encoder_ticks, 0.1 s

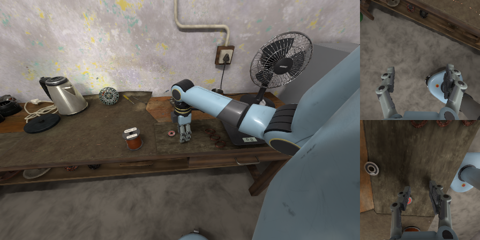R joints 2 23 90 23 -92 -61, 381 -386 25, 0 0 -100, -87 49 0, 46. L joints 11 10 106 20 -95 162, 489 247 161, 34 -18 -92, -41 -91 3, 104. Torso joints 545. Camera 125 -65 472, 49 -58 -65, -77 -64 0
2076,2308,3071,2309,1004,1359,46,2171,2158,3257,2276,967,3891,104,545

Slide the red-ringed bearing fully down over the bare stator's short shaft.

2143,2279,3019,2278,985,1341,48,2171,2158,3256,2276,967,3891,104,545
